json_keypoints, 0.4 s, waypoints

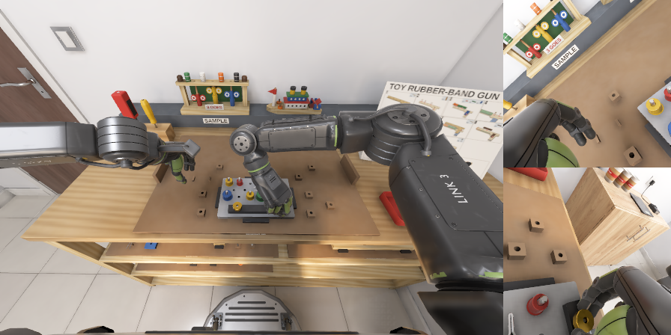R 370 -67 51, 1 1 -100, -70 -71 -1, 20, tips 16 30 124, 23 65 124, 6 64 125, -10 40 63, -21 39 57. L 431 194 127, 0 1 -100, -100 6 0, 34, tips 16 -22 124, 24 -71 125, 6 -71 125, -10 -40 66, -21 -39 59. Base. Head 0 46. Camera 103 2 492, 69 0 -72, 0 -100 0
{"right": {"points": [369.4, -68.2, 171.2, 384.2, -52.8, 51.4, 356.1, -81.2, 50.9], "thumb": [15.7, 29.6, 123.5], "index": [23.0, 64.7, 123.9], "middle": [5.6, 64.5, 124.8], "ring": [-9.8, 40.3, 63.5], "little": [-21.1, 39.1, 57.4]}, "left": {"points": [430.8, 192.6, 246.8, 403.7, 195.1, 126.9, 457.5, 192.1, 126.8], "thumb": [15.6, -22.3, 124.2], "index": [23.6, -71.4, 125.0], "middle": [6.2, -71.2, 124.8], "ring": [-9.7, -40.4, 65.7], "little": [-21.0, -39.0, 59.3]}, "base": [0.0, 0.0, 0.000], "head": [0.002, 0.802]}

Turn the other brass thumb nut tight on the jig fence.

{"right": {"points": [368.7, -69.6, 171.3, 381.8, -64.5, 51.5, 358.0, -71.9, 51.2], "thumb": [17.5, 52.9, 115.2], "index": [22.3, 57.8, 122.1], "middle": [6.0, 52.1, 119.8], "ring": [-9.8, 40.3, 59.3], "little": [-20.5, 39.7, 54.7]}, "left": {"points": [430.4, 192.4, 247.0, 403.4, 194.9, 127.1, 457.1, 191.9, 127.0], "thumb": [15.4, -22.5, 124.2], "index": [23.6, -71.7, 125.0], "middle": [6.1, -71.5, 124.9], "little": [-21.6, -39.1, 58.9]}, "base": [0.1, 0.0, 0.000]}
